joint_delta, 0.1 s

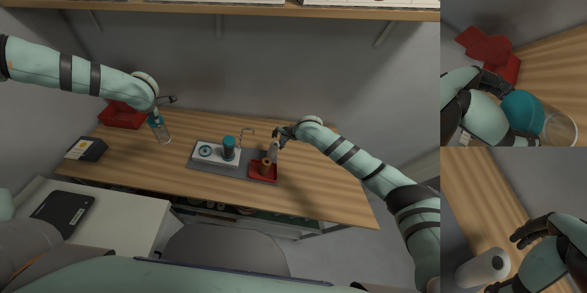R joints 43 47 -45 91 62 -68 49, 552 -212 136, 0 -1 -100, 96 27 0, 61, tips 12 3 104, 18 76 105, 3 76 105. L joints 115 69 -124 116 88 -78 138, 485 299 283, 0 0 -100, -75 -66 0, 50, tips 12 -8 105, 18 -69 105, 4 -70 106. Torso joints 344. Base. Head 6 50. Camera 89 8 667, 61 7 -79, 10 -99 0

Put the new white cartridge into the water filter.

R494475492448474544466500t500501500i500500500m500500500 L501500500501500499500485t504464491i498524495m501513498 B500500500
